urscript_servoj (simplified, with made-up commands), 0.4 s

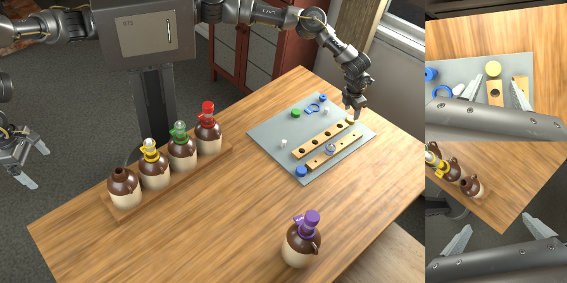R joints 127 39 -133 73 -69 42 -131, 601 -394 389, 6 25 -97, 97 -26 0, 110. L joints 83 70 -123 46 -55 12 -12, 386 809 88, -1 21 -98, 100 6 0, 57. Torso joints 762. Base. Camera 1334 -84 1234, -63 17 -76, 26 96 0
right: servoj([2.2174, 0.6787, -2.3149, 1.2824, -1.2040, 0.7364, -2.2887])
right: rq_move(0)
left: servoj([1.4542, 1.2131, -2.1411, 0.8036, -0.9683, 0.2144, -0.2049])
left: rq_move(122)
set_torso([0.762])
set_base([0.000, 0.000, 0.0000])

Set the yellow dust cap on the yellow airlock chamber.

right: servoj([2.2183, 0.6794, -2.3145, 1.2842, -1.2044, 0.7357, -2.2880])
left: servoj([1.3275, 1.1471, -2.1519, 0.6150, -0.9013, 0.3518, -0.1880])
set_base([0.000, 0.000, 0.0001])
